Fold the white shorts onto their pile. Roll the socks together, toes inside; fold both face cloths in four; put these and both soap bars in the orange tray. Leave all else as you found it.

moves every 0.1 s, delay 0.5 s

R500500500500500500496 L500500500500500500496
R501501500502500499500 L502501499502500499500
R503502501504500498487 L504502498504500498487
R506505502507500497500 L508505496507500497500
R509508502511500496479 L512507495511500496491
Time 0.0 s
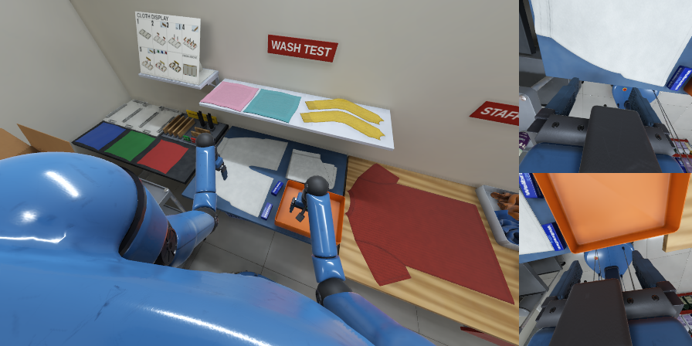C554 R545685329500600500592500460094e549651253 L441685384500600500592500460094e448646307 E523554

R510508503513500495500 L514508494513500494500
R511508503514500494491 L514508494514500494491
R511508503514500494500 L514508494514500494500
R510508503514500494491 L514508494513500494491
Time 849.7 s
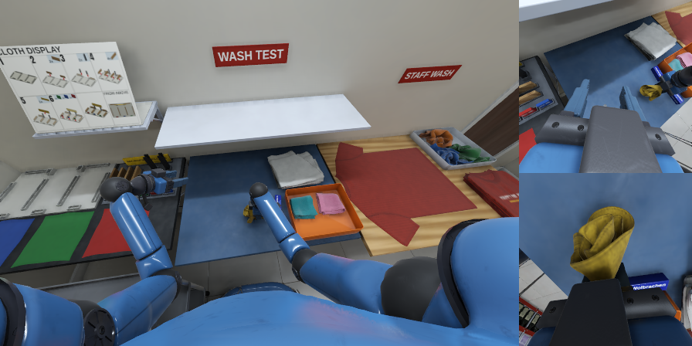C552 R496714347500600500506500600025e534651277 L415648361542562566584500446058e426652264 E494552

R522474496503498500500
R527476496503498500500
R529480496503497499500
R530486496502497499500
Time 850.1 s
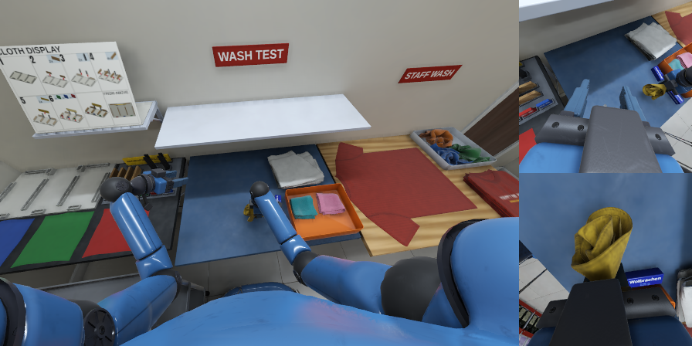C552 R497708347500600503505497600022e535652274 L415648361542562566584500446058e426652264 E494552

R530492497502497500500
R531495497502498500500
R531496497501498499500
R532497498501497499500
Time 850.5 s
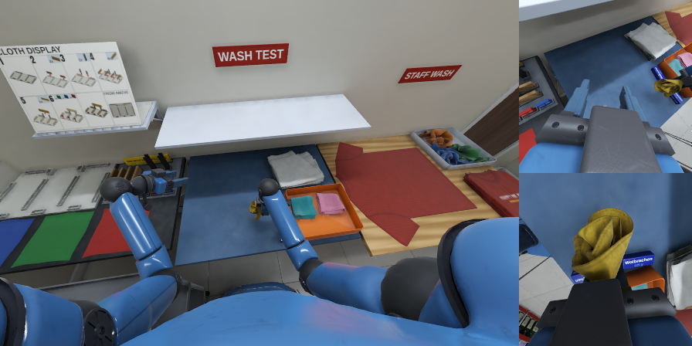C552 R506697345500600508502492600022e539654269 L415648361542562566584500446058e426652264 E494552

R533497499501497500500
R534498498501497500500
R535498498501497500500
R535498498501497499500
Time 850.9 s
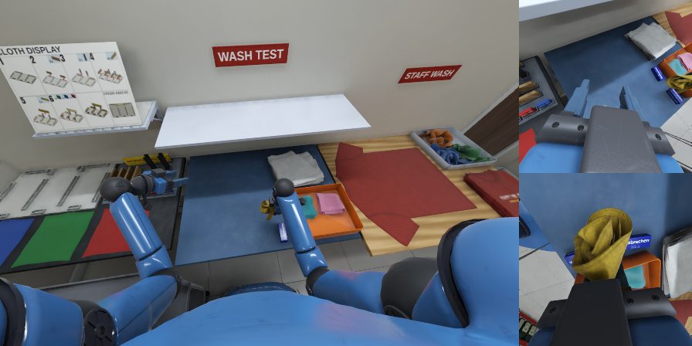C552 R520692343499599511498489599022e544656264 L415648361542562566584500446058e426652264 E494552

R535498499501497499500
R535499500501497500500
R535499500501498500500
R535500499500498499500
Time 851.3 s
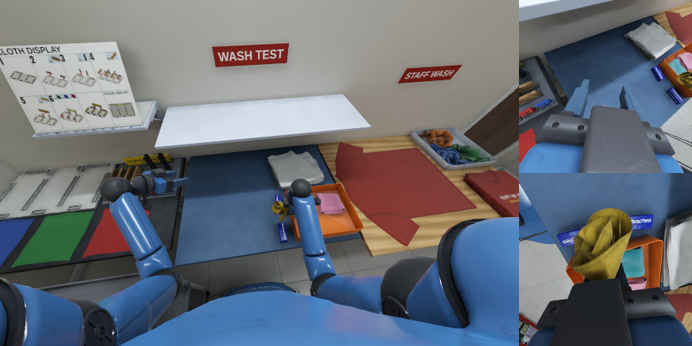C552 R535691342499599512494488599022e547656260 L415648361542562566584500446058e426652264 E494552

R535500499500497499500
R535500499499497499500
R536501499
R537502499499498499500
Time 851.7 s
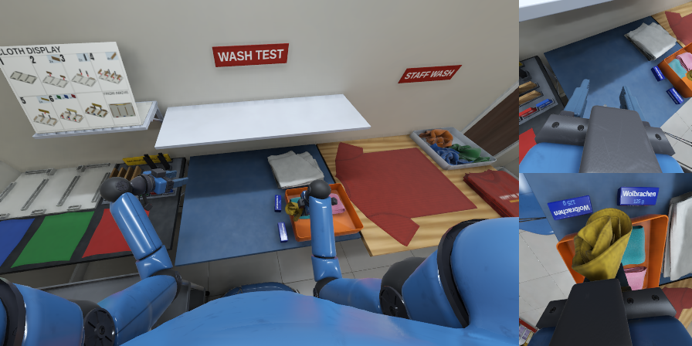C552 R550691342498599513489487598022e548656258 L415648361542562566584500446058e426652264 E494552

R537503499499497499500
R536503500498498500500
R534504500498498500500
R531504500499497499500
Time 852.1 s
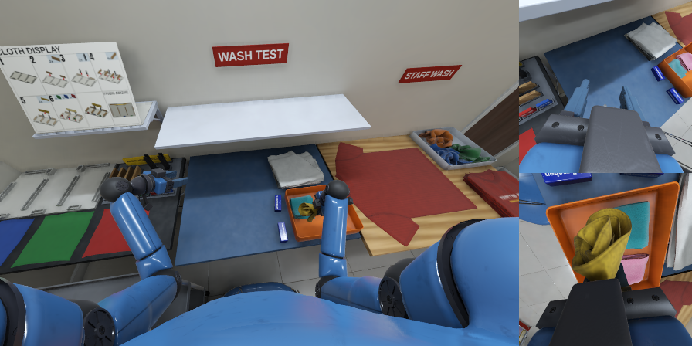C552 R566691341498599513485487598022e550656259 L415648361542562566584500446058e426652264 E494552

R528506500499498499500
R524510501497499499500
R521514501496499498500
R517521501496499498500
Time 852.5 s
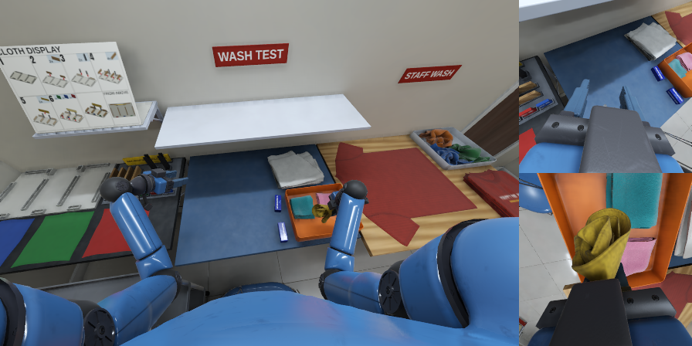C552 R583692341498599510482489598022e554655264 L415648361542562566584500446058e426652264 E494552

R515526501496500499500
R510523501497500499500
R507517501498500499500
R503509500
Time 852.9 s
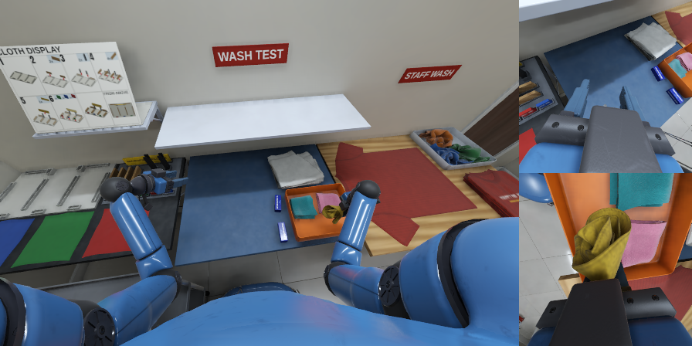C552 R595696341498600507479493598022e558654269 L415648361542562566584500446058e426652264 E494552

hold
hold
hold
hold
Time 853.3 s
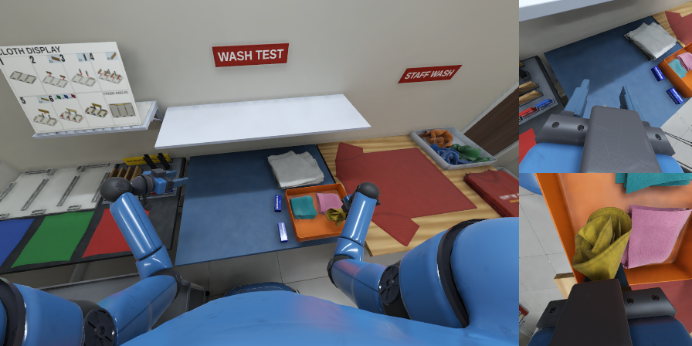C552 R602706341500600501479499598022e561653272 L415648361542562566584500446058e426652264 E494552

hold
hold
hold
hold
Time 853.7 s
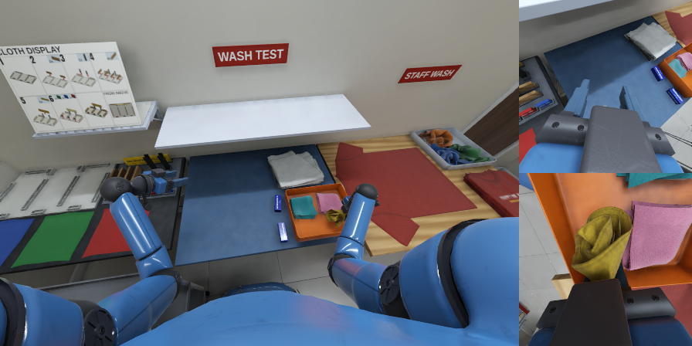C552 R603708342500600500479500598022e562653273 L415648361542562566584500446058e426652264 E494552

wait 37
R500502500499499500500
R500504500
R500507501
R500509501
R500510501
R499510501499500499500
R499510500
R500510500499499500500
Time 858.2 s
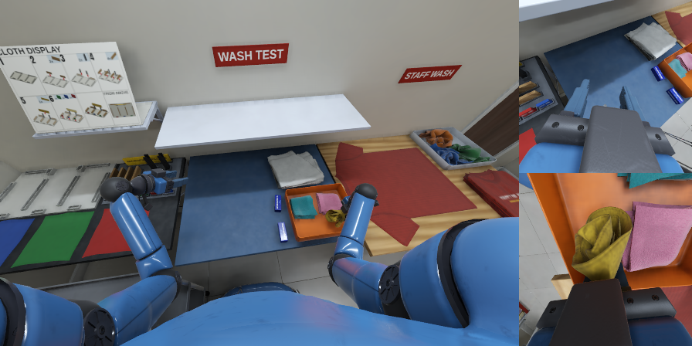C552 R603709342500600499478501598022e562653273 L415648361542562566584500446058e426652264 E494552

R501510499498499500500
R501509498
R500509496498500499500
R500508494497500499500
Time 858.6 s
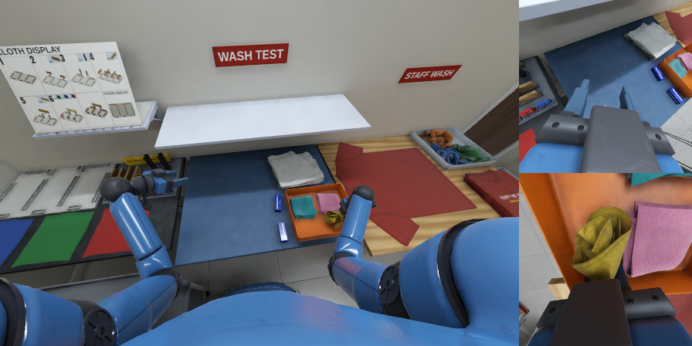C552 R602714342500600499479501598022e562652274 L415648361542562566584500446058e426652264 E494552

R500506494
R501504495498500500510
R500503497499500500508
hold
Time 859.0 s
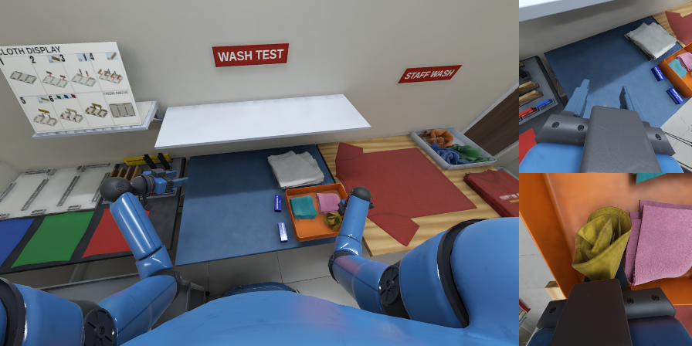C552 R603718342501600497478503597022e562652275 L415648361542562566584500446058e426652264 E494552

R500501499
R500501499499500500500
hold
R500500500500500500512
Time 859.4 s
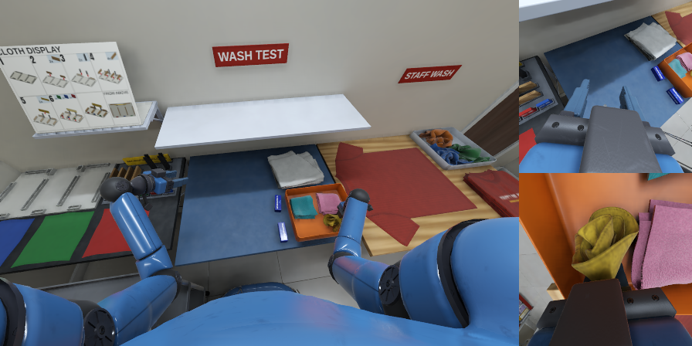C552 R603721340502600493478507597022e562652275 L415648361542562566584500446058e426652264 E494552

hold
R500499500500500500524
hold
R500499500499500500536
